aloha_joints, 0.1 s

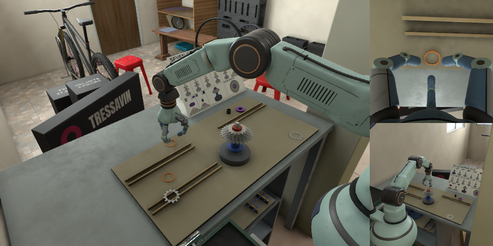R joints -12 63 55 -1 58 -49, 650 140 869, 0 0 -100, 47 88 0, 47, tips 0 -32 133, 27 16 133, -27 16 133. Torso joints 319. Base. Camera -4 570 1490, 65 -50 -58, -63 -77 -4
[-0.208, 1.108, 0.958, -0.012, 1.005, -0.863, 0.33, 0.000, -0.032, 0.133, 0.027, 0.016, 0.133, -0.027, 0.016, 0.133, 0.319, 0.000, 0.000, 0.000]

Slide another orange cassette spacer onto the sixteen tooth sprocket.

[-0.209, 1.135, 0.938, -0.012, 0.994, -0.859, 0.33, 0.000, -0.032, 0.133, 0.027, 0.016, 0.132, -0.027, 0.016, 0.132, 0.319, 0.000, 0.000, 0.000]
